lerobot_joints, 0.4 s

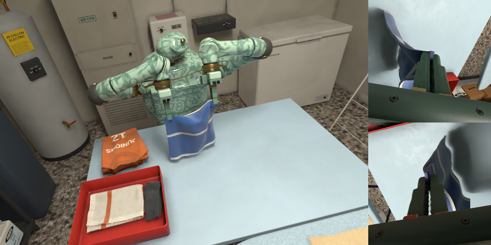R joints 132 23 -77 100 -130 131 119, 525 -73 1051, 31 0 -95, -95 -3 -31, 5. L joints 146 36 -89 110 141 -113 -157, 515 125 1073, 41 -5 -91, 91 4 41, 3. Torso joints 153. Base. Camera 1301 -85 1584, -80 7 -60, 18 98 -12
{"right_j1.pos": 132.0, "right_j2.pos": 23.5, "right_j3.pos": -76.8, "right_j4.pos": 100.3, "right_j5.pos": -129.7, "right_j6.pos": 131.2, "right_j7.pos": 118.8, "right_grip.pos": 5, "left_j1.pos": 146.0, "left_j2.pos": 36.2, "left_j3.pos": -89.0, "left_j4.pos": 109.7, "left_j5.pos": 140.9, "left_j6.pos": -112.5, "left_j7.pos": -157.0, "left_grip.pos": 3, "t1.pos": 152.5, "forward.pos": 0.0, "left.pos": 0.0, "turn_left.pos": 0.0}

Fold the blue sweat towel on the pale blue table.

{"right_j1.pos": 130.7, "right_j2.pos": 23.5, "right_j3.pos": -76.9, "right_j4.pos": 100.2, "right_j5.pos": -130.4, "right_j6.pos": 130.2, "right_j7.pos": 119.6, "right_grip.pos": 6, "left_j1.pos": 144.1, "left_j2.pos": 36.5, "left_j3.pos": -89.0, "left_j4.pos": 110.0, "left_j5.pos": 138.7, "left_j6.pos": -111.9, "left_j7.pos": -157.5, "left_grip.pos": 0, "t1.pos": 152.5, "forward.pos": 0.0, "left.pos": 0.2, "turn_left.pos": 0.0}
